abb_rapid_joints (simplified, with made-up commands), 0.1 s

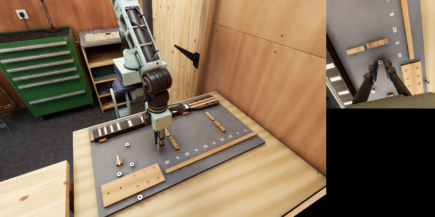R joints 30 39 24 105 -24 41 -79, 510 -93 47, 0 0 -100, 100 -6 0, 22. Torso joints 398. Base. Camera 879 -261 561, -69 35 -64, 46 89 -1
MoveAbsJ [29.6,39.4,24.1,104.6,-23.5,40.8,-79.1], v10, fine, tool0;
g_MoveTo 22.1;
Set_torso [397.6];
Set_base [0.0,0.0,0.0];

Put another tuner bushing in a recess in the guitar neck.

MoveAbsJ [29.3,40.0,23.8,104.7,-23.9,40.0,-78.8], v60, fine, tool0;
Set_base [0.1,-0.1,0.0];
